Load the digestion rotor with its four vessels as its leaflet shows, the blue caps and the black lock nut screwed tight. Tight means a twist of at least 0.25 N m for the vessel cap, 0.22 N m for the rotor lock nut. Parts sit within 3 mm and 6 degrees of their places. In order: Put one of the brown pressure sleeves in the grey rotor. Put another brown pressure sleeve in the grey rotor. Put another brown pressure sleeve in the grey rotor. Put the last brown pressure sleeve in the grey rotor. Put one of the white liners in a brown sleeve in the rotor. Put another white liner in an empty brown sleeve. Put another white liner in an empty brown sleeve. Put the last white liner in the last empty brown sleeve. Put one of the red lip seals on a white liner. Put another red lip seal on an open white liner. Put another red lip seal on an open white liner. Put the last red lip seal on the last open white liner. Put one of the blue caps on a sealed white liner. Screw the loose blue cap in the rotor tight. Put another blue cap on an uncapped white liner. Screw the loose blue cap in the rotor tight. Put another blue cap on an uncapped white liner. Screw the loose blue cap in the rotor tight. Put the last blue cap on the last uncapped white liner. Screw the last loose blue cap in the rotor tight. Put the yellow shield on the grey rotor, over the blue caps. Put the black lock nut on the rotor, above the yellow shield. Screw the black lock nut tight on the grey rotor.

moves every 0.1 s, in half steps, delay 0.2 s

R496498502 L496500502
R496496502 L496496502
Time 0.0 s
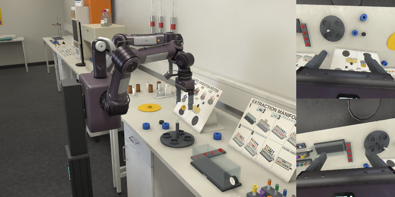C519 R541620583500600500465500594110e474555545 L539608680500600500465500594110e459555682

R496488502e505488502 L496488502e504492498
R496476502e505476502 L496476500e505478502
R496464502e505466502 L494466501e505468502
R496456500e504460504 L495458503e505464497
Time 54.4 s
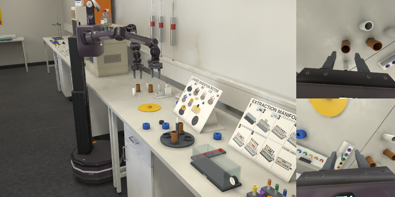C519 R513654846500600500415500552052e443559833 L473671903500600500593500464052e459566967

L496536502
L496524502
hold
L497502504
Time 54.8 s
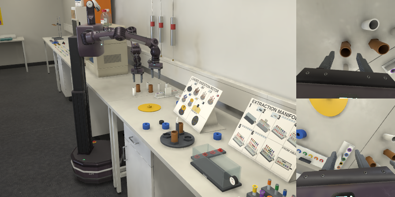C519 R513654846500600500415500552052e443559833 L473679903500600500593500464062e459571965

hold
hold
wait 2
L497514499
L496530497
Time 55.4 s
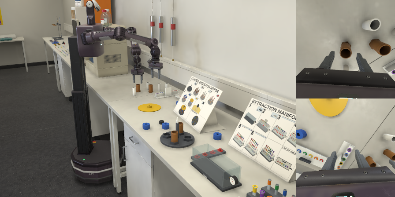C519 R513654846500600500415500552052e443559833 L473680903500600500593500464062e459571965

L497532499
L498526501
L496514502
hold
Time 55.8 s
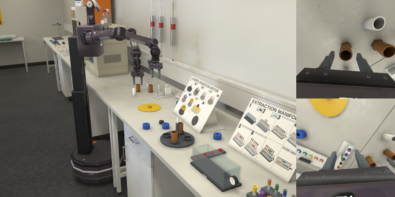C519 R513654846500600500415500552052e443559833 L473685902500600500593500464062e458576963

hold
L499498503500500500460
L499498503500500500460
L496498502499500498460
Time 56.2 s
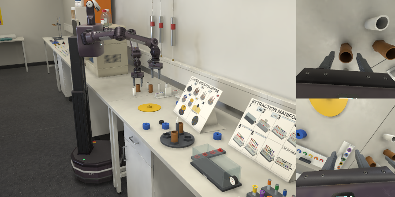C519 R513654846500600500415500552052e443559833 L473687902500600500593500464062e458576962

hold
L499498503500500500460
L499498503500500500460
L496500502500500500490
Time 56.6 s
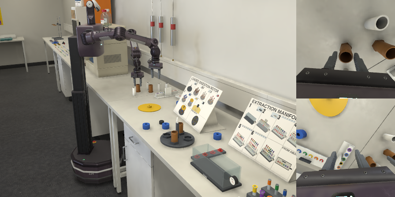C519 R513654846500600500415500552052e443559833 L473687902500600500593500464036e458576963

L496500502500500500490
L497496504500500500490
L496480506
R496500506500500500510 L496462515e504474516
R493504521 L492452538e504460538
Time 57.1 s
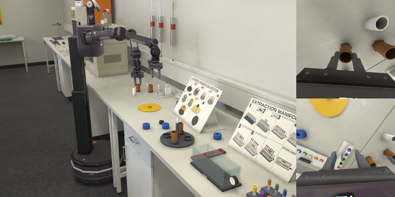C519 R513654846500600500415500552052e443559833 L473685903500600500593500464036e458575963

R487510540 L491446563
R482520563 L489446580
R479526578500502500500 L487448589
R477530588 L486452592
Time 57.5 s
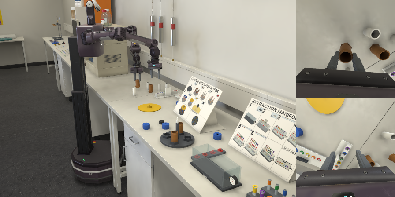C519 R512657854500600500415500552062e444560834 L472674914501600500593499464036e459566977

R476532590500502500500 L488452591
R476534590 L487452589e471462584
R477534592499502498500 L486452588e465462581
R476534590 L487456581e462474575
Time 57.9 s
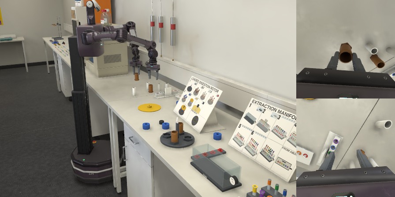C519 R508664873500600500415500553062e446565841 L469664934501600500593499464036e454558997

R475536589500502500500 L489462571501500502500e463480564
R481540574 L491470554
R485542555 L495478534
R490538530 L496488515
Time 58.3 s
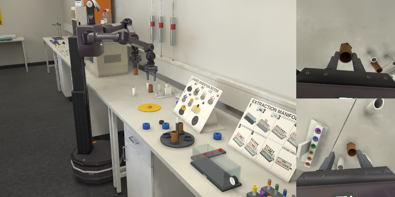C519 R503674894500600499416500554062e448571853 L467655951500600500593500464036e445553999

R496530509
R496516497
hold
hold
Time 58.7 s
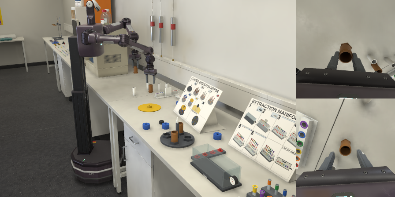C519 R503680897500600499416500554062e448576858 L467654952500600500593500464036e444552999

hold
R496498500
hold
L498498496
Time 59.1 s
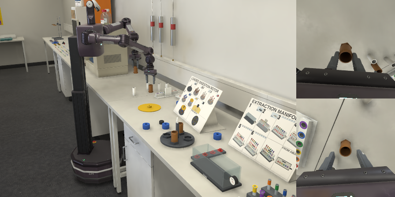C519 R502679897500600499416500554062e448576858 L467654952500600500593500464036e443552999

L499498494
hold
R496498497
hold
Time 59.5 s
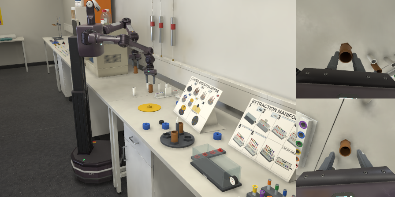C519 R503680897500600499416500554062e448576858 L467654952500600500593500464036e444552999

hold
R496514497
R498528496
R496530497
R496524497
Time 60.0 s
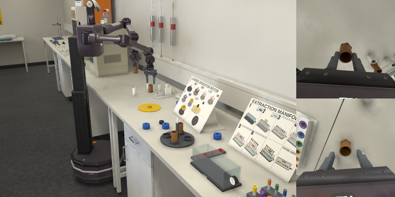C519 R503682897500600499416500554062e448578859 L467654952500600500593500464036e444552999

R496514497
hold
R495498498502500499500
R496496497502500499460
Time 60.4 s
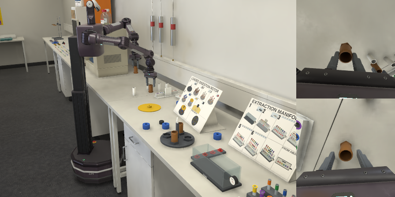C519 R503687897500600499416500554062e447581861 L467654952500600500593500464036e444552999

R496498497500500500460
R496498497500500500460
hold
R496498497500500500460
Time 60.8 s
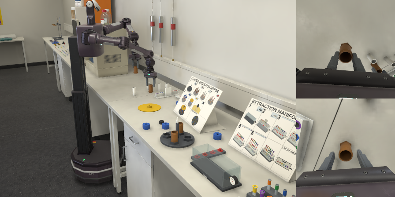C519 R503687897500600500416500554061e447581861 L467654952500600500593500464036e444552999

R496498497500500500460
R495496498
R496482497
R497462499e504474500
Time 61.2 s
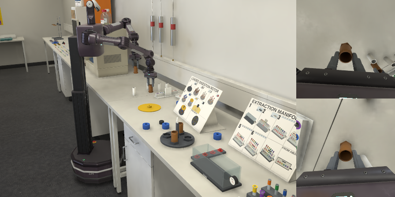C519 R503686897500600500416500554037e447581861 L467654952500600500593500464036e444552999

R500442504
R504428512
R508418516
R510416520
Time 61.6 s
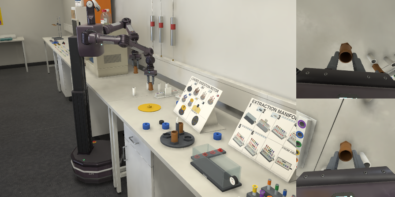C519 R504677898500600500416500554037e448573859 L467654952500600500593500464036e444552999

R511422521
R509432518
R505448511
R501466506
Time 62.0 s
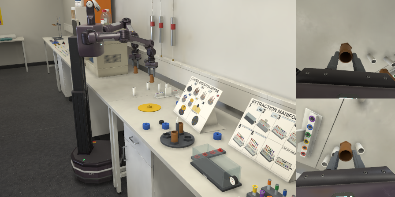C519 R507660903500600500416500554037e448565863 L467654952500600500593500464036e444552999

R498482501
hold
hold
hold
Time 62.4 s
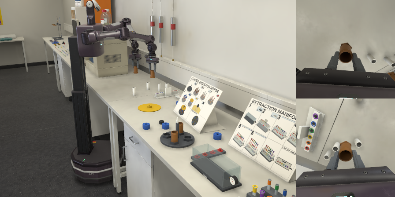C519 R508654905500600500416500554037e448563864 L467654952500600500593500464036e444552999

R495498498
hold
hold
R494498496
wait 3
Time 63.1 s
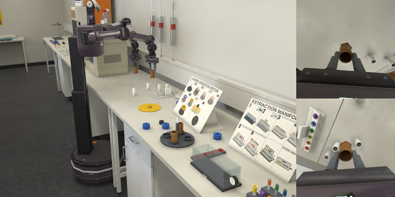C519 R507654905500600500416500554037e448563864 L467654952500600500593500464036e444552999

B498497500
B492488500
B485476500
B477465500
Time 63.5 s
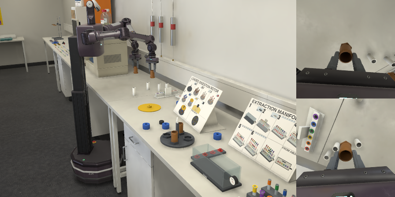C519 R507654904499600499416500554037e446563862 L467655951499600500593500464036e442552999

B472456500
B469452500
B469453500
B472457500
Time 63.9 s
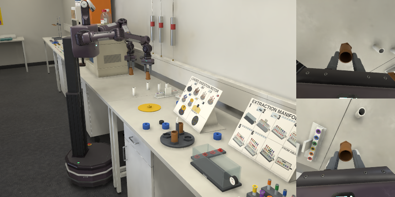C519 R493654885500600500416500554037e434562843 L452654932500600500593500463036e429552995

B477464501
B484475501
B492487500
B498493499
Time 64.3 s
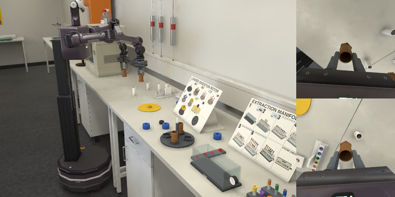C519 R480654870500600500416500554037e422563831 L440654917500600501593500464036e417552980

B499486500
B499473501
B499459501
B498450500
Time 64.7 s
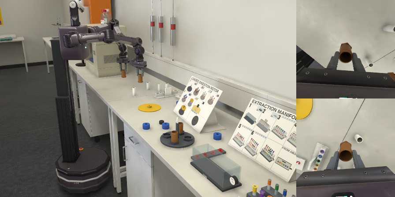C519 R480655867499600499416500554037e420563824 L440655914499600499593500464036e416552974

B497445499
B497444500
B498449501
B498458501
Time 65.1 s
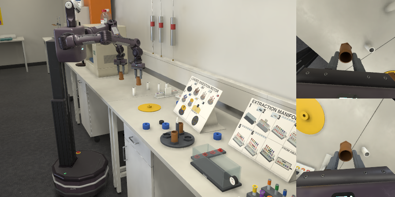C519 R476654839500600501416500554037e417563799 L436654887500600501593500463036e413552950

B498470500
B499483500
B501492500
B505488500
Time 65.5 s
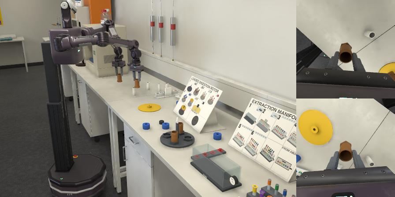C519 R474654827500600500416500554037e415563787 L434654874500600500593500464036e410552937

B511476500
B516462500
B519452499
B521447499
